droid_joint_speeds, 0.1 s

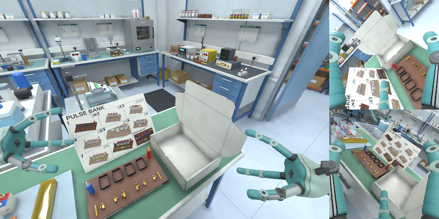R joints -12 32 59 140 -87 99 -142, 280 -278 331, 52 84 -12, 84 -53 -11, 142, tips 0 -82 147, 71 41 147, -71 41 147. L joints -47 112 31 109 -2 61 132, 436 204 368, 9 -98 -16, -98 -6 -18, 142, tips 0 82 147, 71 -41 147, -71 -41 147. Torso joints 448. Base. Head -12 34. Camera 116 -21 652, 81 -17 -57, -21 -98 0

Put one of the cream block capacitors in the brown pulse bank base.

[0.02, 0.02, -0.08, -0.06, -0.04, -0.02, -0.02, 0.00, 0.000, 0.000, 0.000, 0.000, 0.000, 0.000, 0.000, 0.000, 0.000, -0.09, 0.07, 0.04, -0.07, 0.05, 0.02, -0.04, 0.00, 0.000, 0.000, 0.000, 0.000, 0.000, 0.000, 0.000, 0.000, 0.000, 0.000, 0.000, 0.000, 0.00, 0.00, 0.00]
